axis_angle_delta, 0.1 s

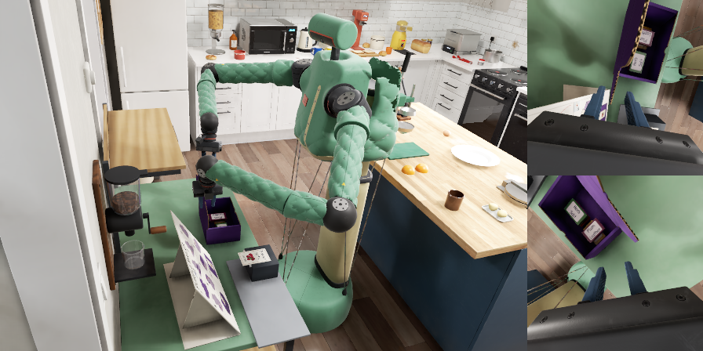R 617 -51 222, 7 28 -96, 86 -51 -8, 35. L 694 281 240, -3 -26 -97, -100 5 2, 36. Base. Camera 971 1632 1194, -30 -81 -51, -95 32 6

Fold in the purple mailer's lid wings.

right position: 0.3 0.4 0.7; rotation: -0.08 -0.11 0.99 9.5
left position: 0.0 0.1 0.1; rotation: 0.57 -0.78 0.26 0.3
base: 0.0 0.0 0.0
